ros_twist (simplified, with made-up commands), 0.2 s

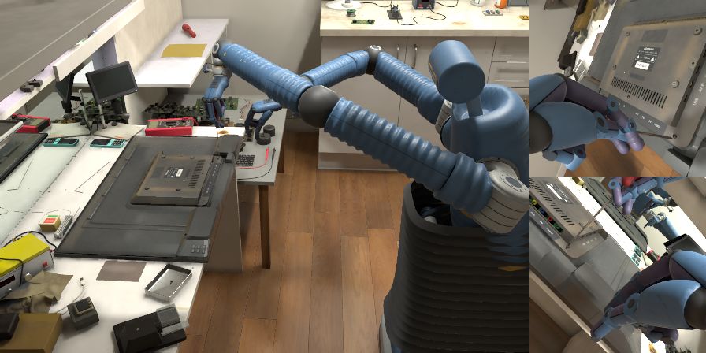R 772 -268 87, 34 5 -94, 93 13 35, 2, tips 16 29 144, 15 57 142, 6 35 83, -9 31 70. L 875 -177 176, -17 5 -98, -39 -92 3, 0, tips 17 -55 142, 24 -37 140, 5 -47 143, -9 -36 58. Camera 533 1428 952, 10 -85 -52, -99 -10 -3

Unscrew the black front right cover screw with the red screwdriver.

right_twist: {linear: {x: 0.000, y: 0.000, z: 0.000}, angular: {x: 0.00, y: 0.00, z: 0.00}}
right_gripper: {position: 0.002}
right_thumb: {thumb_x: 0.000, thumb_y: 0.000, thumb_z: 0.000}
right_index: {index_x: 0.000, index_y: 0.000, index_z: 0.000}
right_middle: {middle_x: 0.000, middle_y: 0.000, middle_z: 0.000}
right_ring: {ring_x: 0.000, ring_y: 0.000, ring_z: 0.000}
left_twist: {linear: {x: 0.001, y: 0.002, z: 0.004}, angular: {x: 0.00, y: 0.00, z: 0.00}}
left_gripper: {position: 0.000}
left_thumb: {thumb_x: 0.000, thumb_y: 0.000, thumb_z: 0.000}
left_index: {index_x: 0.000, index_y: 0.000, index_z: 0.000}
left_middle: {middle_x: 0.000, middle_y: 0.000, middle_z: 0.000}
left_ring: {ring_x: 0.000, ring_y: 0.000, ring_z: 0.000}
